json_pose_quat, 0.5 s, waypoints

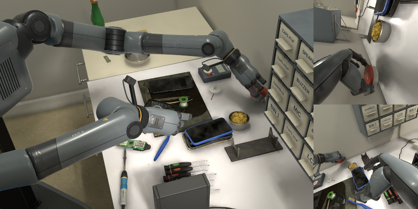R 570 230 166, -20 74 -64, 98 17 -11, 47, tips 17 3 124, 27 89 125, 6 44 75, -13 40 66. L 710 576 55, 49 42 -76, -72 69 -9, 34, tips 16 -12 124, 26 -79 125, 6 -45 64, -13 -42 57. Camera 997 -496 947, -41 63 -66, 86 50 -6
{"right": {"position": [0.570, 0.230, 0.166], "rotation": [0.353, -0.601, -0.678, -0.235], "gripper": 0.047, "thumb": [0.017, 0.003, 0.124], "index": [0.027, 0.089, 0.125], "middle": [0.006, 0.044, 0.075], "ring": [-0.013, 0.040, 0.066]}, "left": {"position": [0.710, 0.576, 0.055], "rotation": [0.331, -0.381, 0.858, 0.097], "gripper": 0.034, "thumb": [0.016, -0.012, 0.124], "index": [0.026, -0.079, 0.125], "middle": [0.006, -0.045, 0.064], "ring": [-0.013, -0.042, 0.057]}}

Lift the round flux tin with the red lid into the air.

{"right": {"position": [0.570, 0.230, 0.167], "gripper": 0.046, "thumb": [0.017, 0.004, 0.123]}, "left": {"position": [0.666, 0.497, 0.099], "rotation": [0.343, -0.342, 0.875, 0.004], "gripper": 0.019, "thumb": [0.020, -0.033, 0.120], "index": [0.024, -0.057, 0.121], "ring": [-0.013, -0.043, 0.057]}}
